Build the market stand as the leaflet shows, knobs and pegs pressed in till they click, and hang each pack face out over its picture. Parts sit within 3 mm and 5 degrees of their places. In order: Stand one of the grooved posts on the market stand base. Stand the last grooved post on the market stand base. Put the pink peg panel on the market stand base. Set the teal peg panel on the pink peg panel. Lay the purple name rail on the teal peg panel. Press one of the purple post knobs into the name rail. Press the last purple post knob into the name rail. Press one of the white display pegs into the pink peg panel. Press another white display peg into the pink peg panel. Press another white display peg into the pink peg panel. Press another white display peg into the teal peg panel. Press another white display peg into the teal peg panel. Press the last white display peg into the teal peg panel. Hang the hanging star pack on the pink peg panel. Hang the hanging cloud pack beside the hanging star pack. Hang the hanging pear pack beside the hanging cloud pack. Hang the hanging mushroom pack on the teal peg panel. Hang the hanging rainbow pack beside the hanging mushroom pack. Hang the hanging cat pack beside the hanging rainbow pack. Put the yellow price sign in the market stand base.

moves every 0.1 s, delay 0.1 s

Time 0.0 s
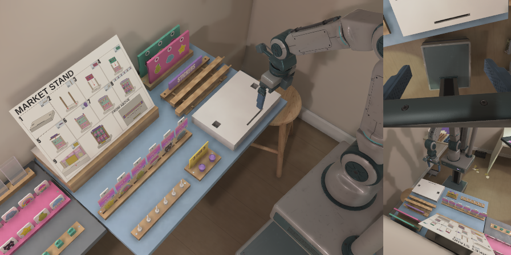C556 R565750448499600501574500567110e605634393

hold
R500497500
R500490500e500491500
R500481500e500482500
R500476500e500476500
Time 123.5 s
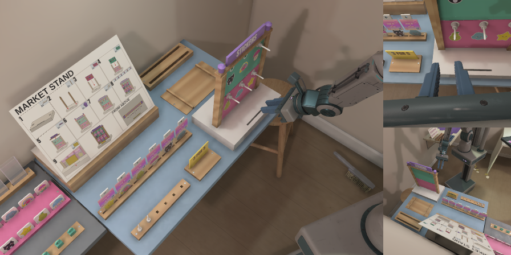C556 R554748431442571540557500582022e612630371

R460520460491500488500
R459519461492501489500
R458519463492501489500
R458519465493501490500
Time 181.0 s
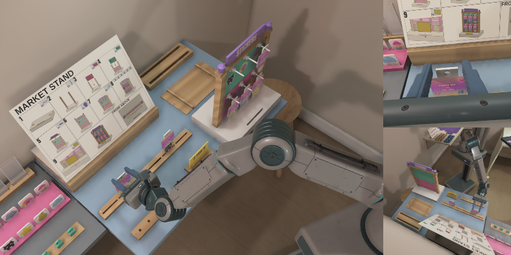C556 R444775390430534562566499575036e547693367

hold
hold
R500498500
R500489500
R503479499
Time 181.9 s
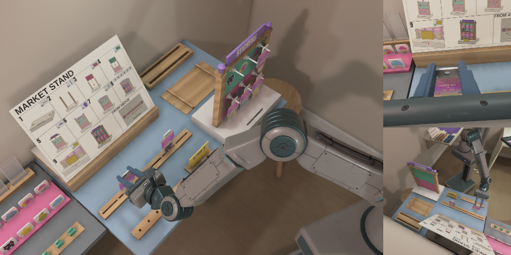C556 R452762385429534562566499575032e552678367

R548484522e526466519
R547485528e528470522
R547485531
R547486531
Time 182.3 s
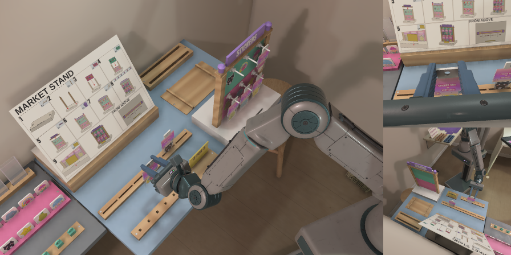C556 R471756395429534562566499575032e563665374

R547486531
R546486531
R546486531
R546486531
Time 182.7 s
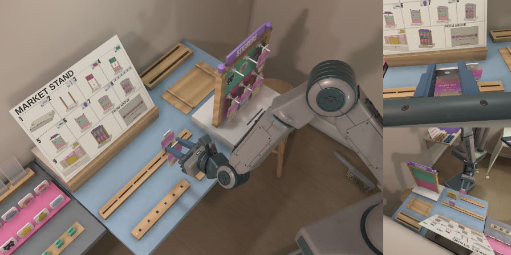C556 R490750407429534562566499575032e576654380

R546486531
R545485531
R545486532e537482511
R545486532
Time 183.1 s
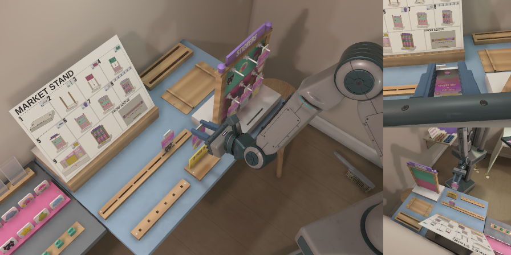C556 R508744420429534562566499575032e590646384

R545486533
R544485533
R543485534
R542485535500500501500
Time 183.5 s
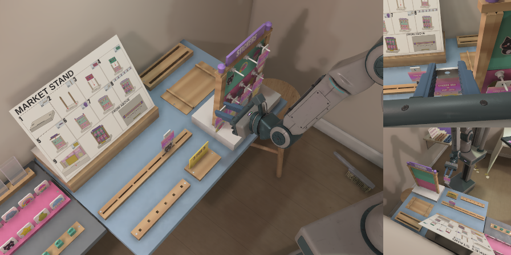C556 R526738433429534562566499575032e605639385

R541486536
R540485538
R538485540
R536485541
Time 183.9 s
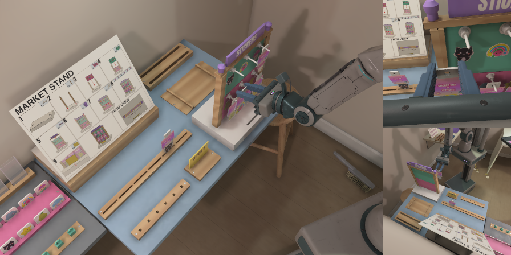C556 R543732448429533562566500576032e619636385

R533487541
R528488540
R516494534
R504500525
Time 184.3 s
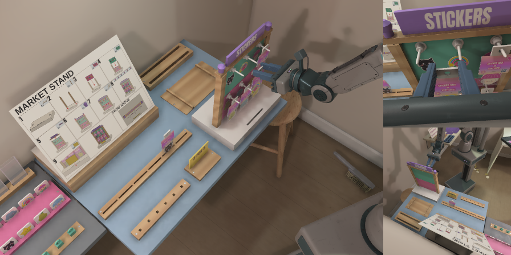C556 R554728464429533562565500576032e627636388

R498503514
hold
hold
hold
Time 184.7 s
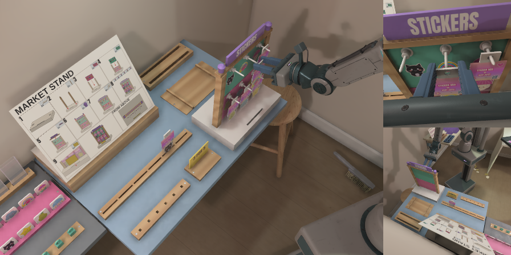C556 R554728467429533562565500576032e627637390

hold
R497500501501500500500
R495501502
R493501504
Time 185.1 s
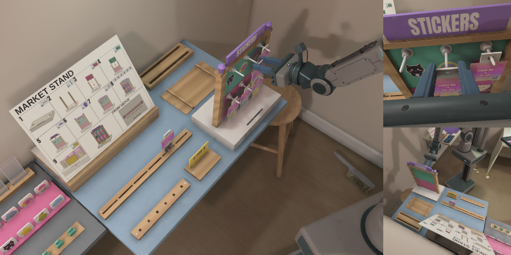C556 R552729468429533562565499576032e627638391

R493500506
R492499507
R492500507
R492500507
